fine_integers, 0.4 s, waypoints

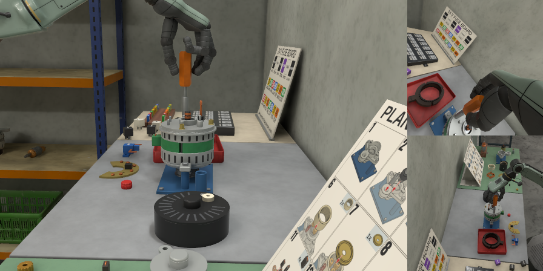R 622 -128 256, 0 0 -100, 99 -12 0, 34, tips 19 29 149, 31 83 150, 8 83 150, -13 48 80. Base. Camera 237 -950 323, 45 86 -25, 89 -46 2
62163,-12819,25550,-23501,-20841,64,3431,1896,2943,14867,3112,8286,15008,835,8282,15009,-1322,4846,7984,0,0,0

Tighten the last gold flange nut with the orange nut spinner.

62244,-12841,25663,-16115,-26977,8,3455,1912,2895,14866,3114,8322,15011,831,8270,15002,-1321,4846,7994,7,1,1
